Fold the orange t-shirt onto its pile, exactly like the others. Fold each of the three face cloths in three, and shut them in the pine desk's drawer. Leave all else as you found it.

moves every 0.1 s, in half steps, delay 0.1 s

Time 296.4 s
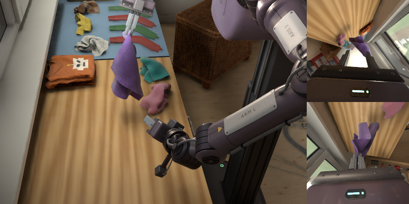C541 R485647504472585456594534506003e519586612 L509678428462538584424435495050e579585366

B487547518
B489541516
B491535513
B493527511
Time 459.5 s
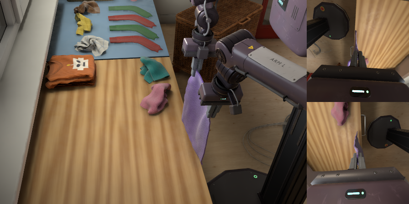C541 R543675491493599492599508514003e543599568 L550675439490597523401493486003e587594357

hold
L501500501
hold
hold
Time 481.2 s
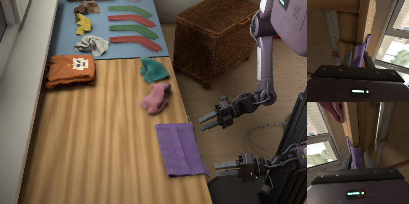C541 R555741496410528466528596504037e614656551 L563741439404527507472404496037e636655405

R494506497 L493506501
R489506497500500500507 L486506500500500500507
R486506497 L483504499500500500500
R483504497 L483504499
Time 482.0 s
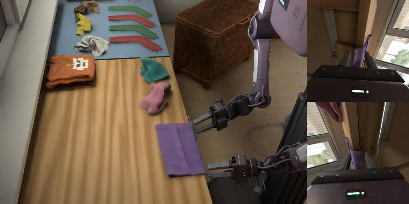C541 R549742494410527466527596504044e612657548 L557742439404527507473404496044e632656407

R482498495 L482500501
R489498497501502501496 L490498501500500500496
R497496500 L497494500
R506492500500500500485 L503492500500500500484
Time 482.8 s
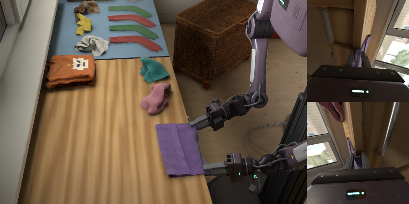C541 R546741493410527466527596504019e611656549 L554741439404527507473404496017e632656404

R507494502500500500491 L508496500
R506496500500500500495 L506496500
L503498500500500500497
L501498501
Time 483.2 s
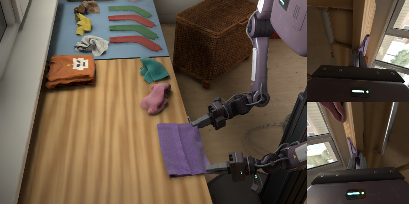C541 R547740493410527466527596504010e611656550 L555740439404527507473404496003e632655403

R501500501500500500495
R501500501500500500495
hold
L501500499499500501490
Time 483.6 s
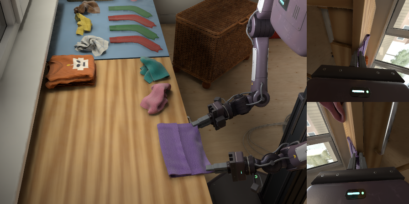C541 R547740493410527466527596504009e611656550 L555740439404527507472404496003e632655403

hold
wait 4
L501498501
hold
hold
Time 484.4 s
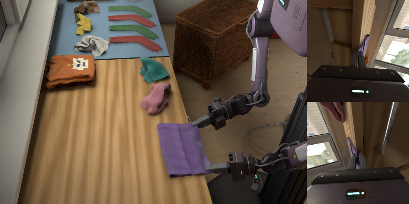C541 R547740493410527466527596504009e611656550 L555740439404527507473404497003e632655404

hold
R500496500500498500510
R500492500500498500508
R506494500
R513496502500500500497
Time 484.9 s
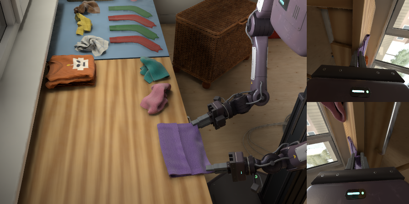C541 R547739493410527466527596504019e610656551 L555740439404527507473404497003e632655404

R514496503
R510496505
R507498502
hold
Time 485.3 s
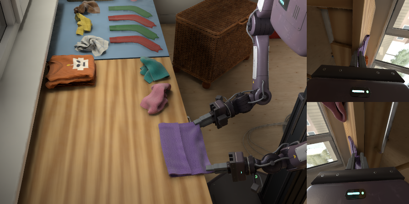C541 R549739494410527466527596504014e611655553 L555740439404527507473404497003e632655404

hold
R500500500499500501493
R503500500499500501493
R503498500500500500493
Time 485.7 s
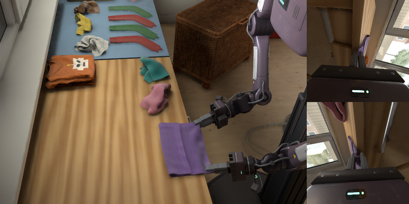C541 R549739494410526466527596504014e611656552 L555740439404527507473404497003e632655404

R503498500500500500494
R501500501500500500495
R503500500500500500495
hold
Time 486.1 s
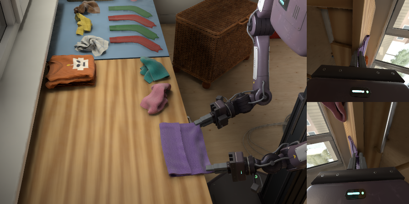C541 R550739494410527466527596504008e612656552 L555740439404527507473404497003e632655404

hold
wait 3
Le520498503
Le534498507
R501498501 Le535496508
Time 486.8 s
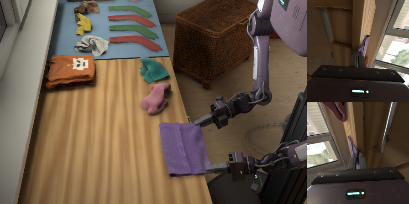C541 R550739494410527466527596504008e612656552 L555740439404527507473404497003e634655404

Le534496510
Le534496512
Le532494514
Le531494515
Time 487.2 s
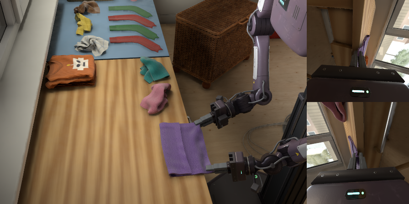C541 R550739494410527465527596504008e612656552 L555740439404527507473404497003e641655406

L503500500e529494516
Le529494519
Le528494521
Le523494519
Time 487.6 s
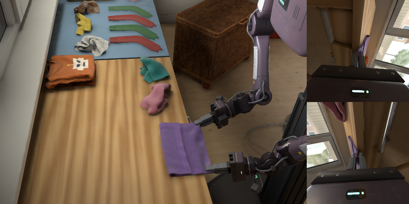C541 R550739494410527466527596504008e612656552 L555740439404527507473404497003e648653410

Re511498500
Re527498502
Re535496503
Re535496500
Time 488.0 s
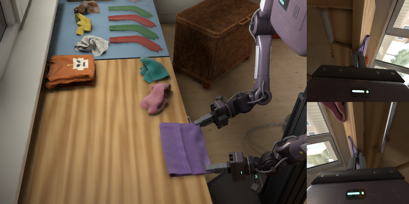C541 R550739494410527466527596504008e614655553 L555740439404527507473404497003e651653412

Re534496498
Re534496498
Re535494497
Re536494494
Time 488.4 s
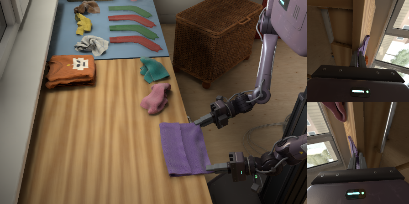C541 R550739494410527466527596504008e622654552 L555740439404527507473404497003e651653412

Re534494493
R500498500500500497500e530492497 L500498500501500499500
R500492500502500487500e522486523 L499488499503500489500
R500484500502500479500 L499480499505500479500
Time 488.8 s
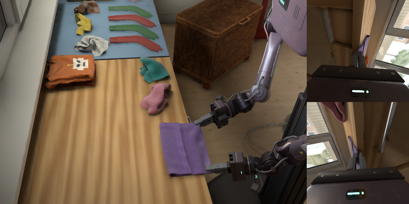C541 R550738494411530466531595504008e630652553 L555739439405530507469405496003e652652410

R499480501504500475500 L499476499504500475500
R497480500505500473500 L497476500504500472500
R494480500504500472500 L493478498505500473500
R493482498504500472500 L493480498505500473500
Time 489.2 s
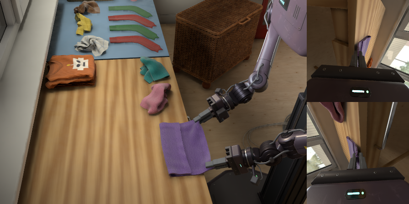C541 R549734494418546467547588507008e631649562 L554735439412546508453412493003e656648403

R490482498504500472500 L492482497505500470500
R486482497504500469500 L490482498505500468500
R483482497504500469500 L487482498505502468500
R479482498504500469500 L484482498505502468500
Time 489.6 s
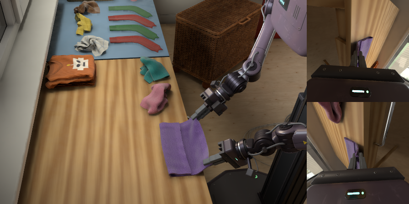C541 R546730493431565469566575509006e629646569 L552731439424565511435425490003e657645396

R477484496505500468500 L484484498505500468500e485504490
R477486496505500468500 L483486497505500468500
R480490497505500468500 L483490499505500468500
R482492498505500468490 L483492497504500466500
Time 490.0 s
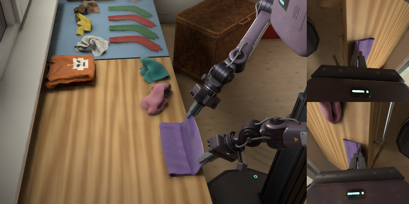C541 R541727492448581471582557511005e624646571 L548727438442580514418443488003e654646393

R482494498504500466500 L483494497504500466500
R482494498505500465500 L482496498505500465500
R482496498505500465500 L482496498505502465500
R483498499505500465500 L483496497505502465500
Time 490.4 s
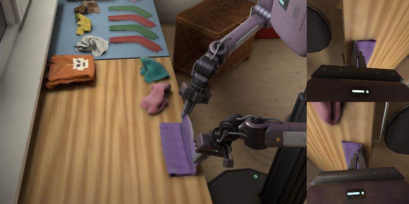C541 R536726492473593476594531513004e617652561 L543726437467593517406469486003e642653400

R484498498505500465500 L483498497505500465500
R486498497504500466500 L484500498505500465500
R486502497504500466500 L486502500504500466500
R486506497505500468500 L487504501504500469500
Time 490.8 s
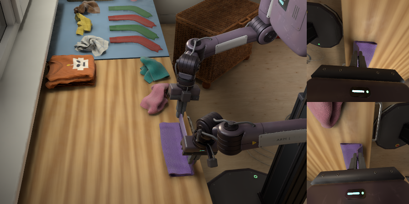C541 R533726492494597478599509513004e612657544 L540726436489597520401491486003e630657413

R487506495505498470500 L487508501505500470500
R489506497504498472500 L486508500505500470500
R489508497505500470500 L487508501504502469500
R489510497505500470500 L489508502504502472500
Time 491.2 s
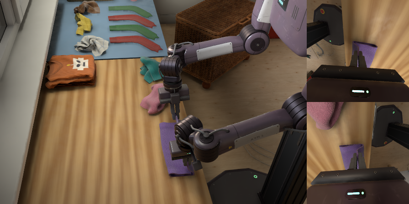C541 R529728491516597481598486514004e599657525 L536728436511597524402514486003e611657426

R489508497504500475500 L490508501504500475500
R490508498504500477500 L492508500502500476500
R493510498504500477500 L492510500502500479500
R493510498503500480500 L492510497502500482500
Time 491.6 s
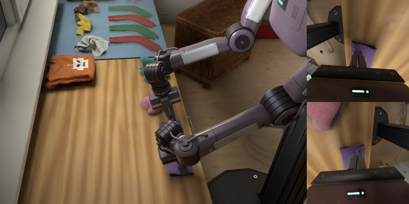C541 R526731490537591484593465513004e581652519 L533731436531591526407535487003e592651425

R492512500503500480500 L493512498503500480500
R493512501502500482500 L496512498502500482500
R499506501502500490500 L499506499500500489500
hold
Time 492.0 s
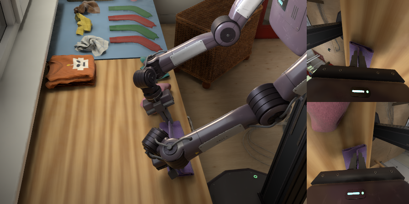C541 R524733490548587486588454513004e571647521 L532733436542586527412547488003e584646421

R506496500500500500500
hold
hold
R501498501
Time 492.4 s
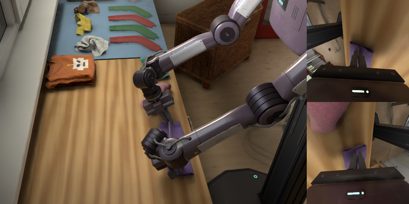C541 R525733490548587486588454513004e570647521 L532733436542586527412547488003e583646420

hold
R500498500 L499496499
R494498500501500499500 L494496497
R492498500 L493496498
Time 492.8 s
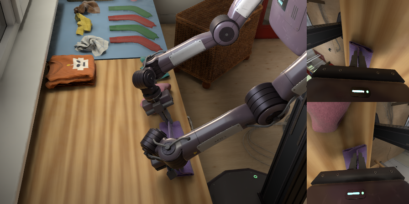C541 R524733490548586486588453513004e569646521 L531733436543586527412547488003e582645420

R494498500 L494498500499498499500
R497496500500502500510 L497498500500498500510
R503496500500502500505 L503494500500500500506
R507494502500500500512 L507492502500500500514
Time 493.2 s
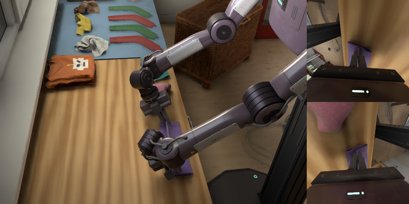C541 R522733490548586486587453512011e567645521 L529733435543586527413547487003e580644419

R510492502 L507492502
R503492500500500500504 L503492500500500500515
R496494498 L497494500
R487494498 L489494500
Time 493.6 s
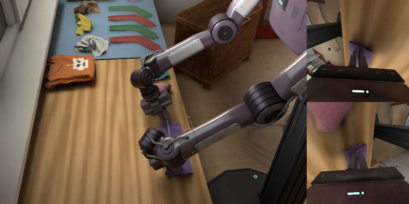C541 R522732490548586486587453512018e567645521 L529732435543586527413547487016e580644420

R479494498 L480494497
R476492498499500501500 L476494495500500503500
R476492498498500507500 L475492496498500507500
R479490498500500511500 L477488496498500510500
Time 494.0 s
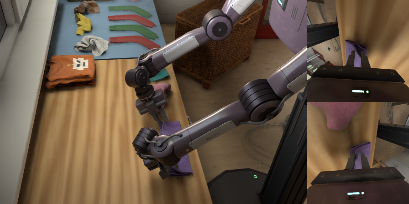C541 R517732489548587486588454512018e563642521 L525732434542587527412546487018e577641418

R480486497498500513500 L480486497498500513500
R486484497497500514497 L489486500498500516497
R496482498497500520500 L497482503498500521500
R506478497498500524500 L505478506498500524500
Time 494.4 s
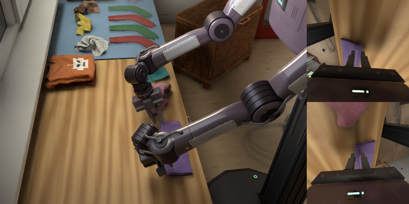C541 R513729489536592484593466513015e568645521 L520729434530592526407534486018e582645420

R513476496496500525500 L510474507496500525500
R514476495495500527495 L512476507495500527495
R514482495496500528500 L512482510495500527500
R516490496496500528500 L512490510495500527500
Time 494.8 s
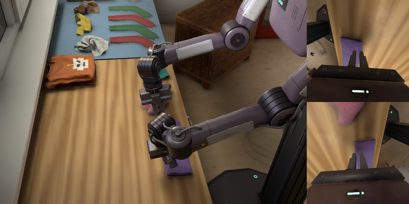C541 R515724488519597482598483514010e580652521 L522724435513597523402516486010e593651423

R517496498496500525500 L515496508498500527500
R519500496496500525496 L517500506498500527497
R520502498495500527500 L518502508496500525500
R523504498495500527495 L521504508496500525495
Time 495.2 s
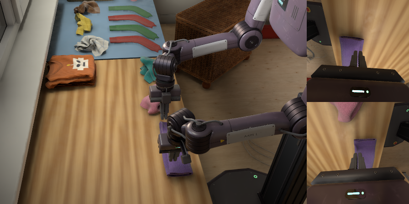C541 R518724487499598480599504514003e593657530 L525724437493598520401496485004e609657419

R523508498496500525500 L522508509498500527500
R520508498497498520500 L520506509498500521500
L510502505
R503500500
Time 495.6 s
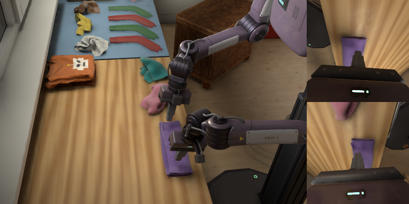C541 R523725486483596477597520514000e602657546 L529725439477596518403479486000e623657408

hold
hold
R504508502 L506508500
R508516503 L508518500
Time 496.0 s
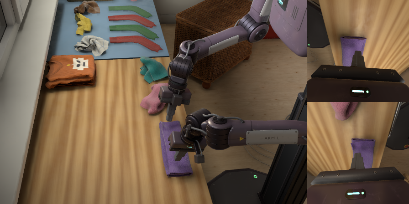C541 R522726486483596477597520514000e603657547 L528725439477596518403480486000e623657407

R508520503 L508522500
R508520500499500501500 L507520502
R507522502 L507522502
R507522502 L508522500
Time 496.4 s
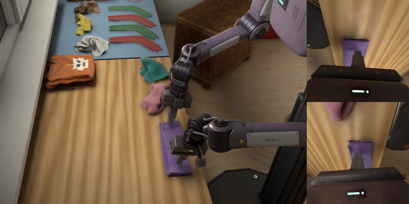C541 R524730487483596477597521514000e603656548 L530730439477596518403480486000e623656406

R508520500 L508522500
R508518500 L507520502
R506512500 L504510502
L503502500
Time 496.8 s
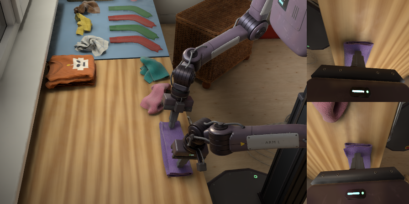C541 R525735487483596477597520514000e602656550 L531735439477596518403480486000e623656404

hold
hold
R504498502 L506498500
R510500502 L510500502500502503500
R514502500 L516502502
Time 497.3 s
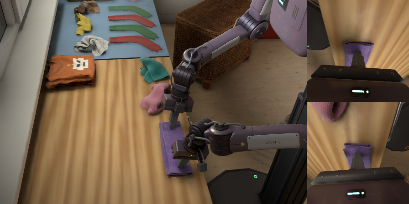C541 R526735487483596476597521514000e602656550 L532735439477596518403479486000e624656404

R518502502 L520500503500500500500
R521502502 L520500503
R521504502 L523502504
R521504502 L523502504
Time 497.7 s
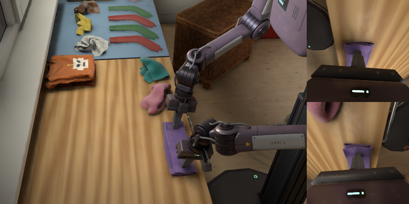C541 R530736487483596477597521514000e605656552 L536736440477596518403479486000e628656403

R524502502 L523502504500498500500
R524502502500498500500 L525504504
R523504504 L524502505
R521504502 L524502505
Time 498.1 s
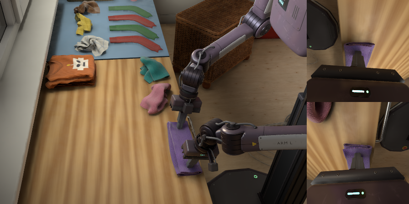C541 R534736488483596476597521515000e607655554 L540736441476596518403479485000e631655402

R521504502 L523502504
R518506502 L518502502
R518506502 L517504503
R514504503 L511504503
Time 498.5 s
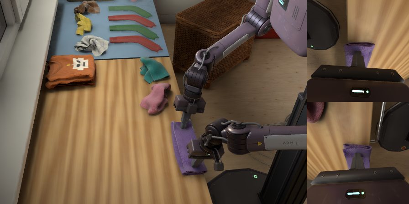C541 R538737488483596476597521515000e610655556 L545737442476596518403479485000e635654400

L507502502
R504504502
hold
hold
R507504502 L506502500
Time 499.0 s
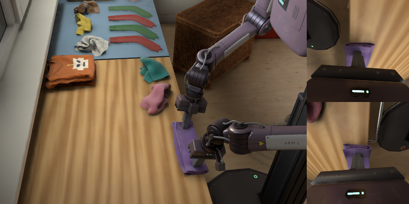C541 R538737488483596476597521515000e611654556 L545737442476596518403479485000e635654400

R513504502 L510502502
R516504502501502499500 L511502503499502499500
R517506503 L513504502
R514506503500502500500 L510504502500502500500
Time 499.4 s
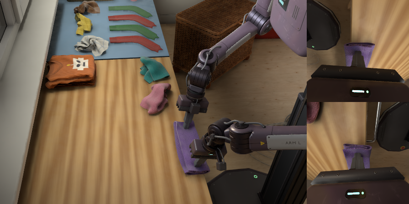C541 R540737488483596477597521514000e611654557 L547737442477596517403479486000e636654399

L507502502
hold
hold
hold
R504496502 L503496500
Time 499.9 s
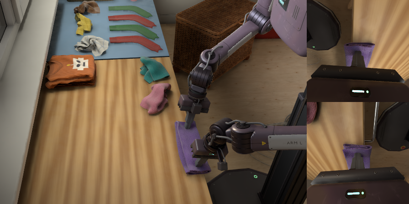C541 R541737488482596476597521513000e612654558 L547737442476596518403479487000e636654399

R504488502501498499500 L503488500
R503484500 L501482499500498500500
R501480501501500501510 L501478499500498506510
R510480510504502507509 L504474499498500513509
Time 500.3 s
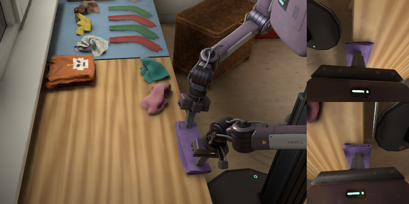C541 R541735488483596477597521514000e613654558 L548735442477596518403479486000e637653399

R518478519507502510513 L509470497498500518513
R526476528505502511500 L510468496498500521500
R529478533505502511519 L511470495496500523519
R530484538507502513500 L513474493495500521500
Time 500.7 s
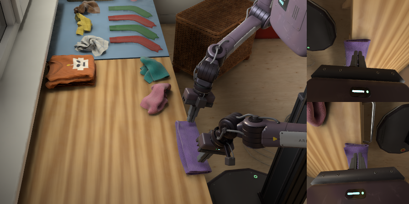C541 R545730492476595481596526514008e615650566 L549729441465592516407467486009e643649392

R529488536507502513511 L513480496497500520514
R527496535505502511500 L511486498498500518500
R527506535504502513504 L511490498498500518503
R527516538505504514500 L513494496498500516500
